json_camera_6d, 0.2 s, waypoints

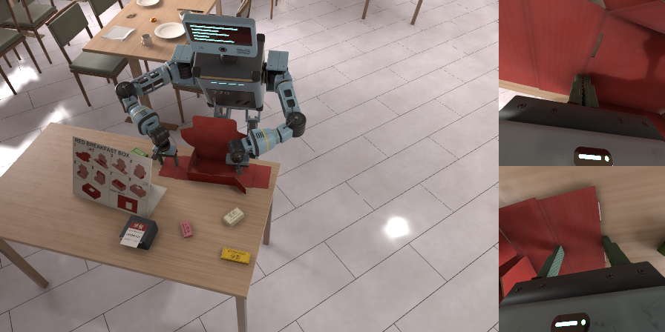R -420 -15 1863, 5 65 75, -99 -9 14, 72. L -54 18 1830, 3 47 88, -99 -8 7, 3. Base. Camera 1410, 0 -66 -76
{"right": {"position": [-0.420, -0.015, 1.863], "rotation": [-0.161, 0.751, -0.641, -0.986, -0.091, 0.140], "gripper": 0.072}, "left": {"position": [-0.054, 0.018, 1.830], "rotation": [-0.101, 0.879, -0.466, -0.994, -0.077, 0.071], "gripper": 0.003}, "base": [0.000, 0.000, 0.000]}

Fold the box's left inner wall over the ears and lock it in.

{"right": {"position": [-0.415, -0.014, 1.861], "rotation": [-0.156, 0.752, -0.640, -0.986, -0.076, 0.150], "gripper": 0.070}, "left": {"position": [-0.053, 0.024, 1.840], "rotation": [-0.094, 0.884, -0.458, -0.995, -0.070, 0.068], "gripper": 0.003}, "base": [0.000, 0.000, 0.000]}
